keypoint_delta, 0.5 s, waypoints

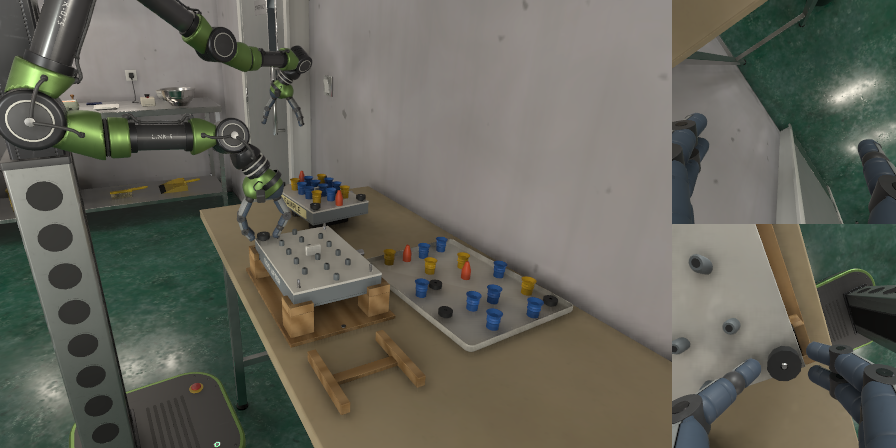R -167 419 952, -5 100 -1, -98 -5 -18, 40, tips 0 -29 146, 12 28 147, -12 28 147. L -203 293 1728, -1 100 0, -98 -1 18, 126, tips 0 75 145, 12 -74 147, -12 -74 147. Base. Camera 535, 0 38 92, 100 -1 0

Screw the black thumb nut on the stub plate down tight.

R500500500482500496517501504t500509500i500490500m500490500 L500500500 B500500500
